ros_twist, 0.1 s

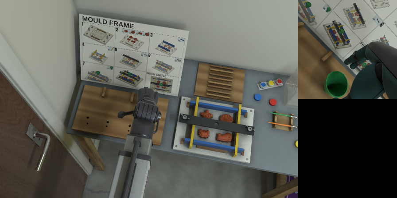R 670 30 75, 0 0 -100, 99 17 0, 70, tips 15 5 122, 24 90 123, 7 90 123, -9 32 79, -19 32 70. Base. Camera 165 -93 1318, 40 8 -92, 18 -98 -1

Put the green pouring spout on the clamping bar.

twist: {linear: {x: -0.005, y: 0.006, z: -0.075}, angular: {x: 0.00, y: 0.00, z: 0.00}}
gripper: {position: 0.060}
thumb: {thumb_x: 0.000, thumb_y: 0.000, thumb_z: 0.000}
index: {index_x: 0.000, index_y: -0.027, index_z: 0.001}
middle: {middle_x: 0.000, middle_y: 0.000, middle_z: 0.000}
ring: {ring_x: 0.000, ring_y: 0.000, ring_z: 0.000}
little: {little_x: 0.000, little_y: 0.000, little_z: 0.000}
cmd_vel: {linear: {x: 0.000, y: 0.000}, angular: {z: 0.00}}
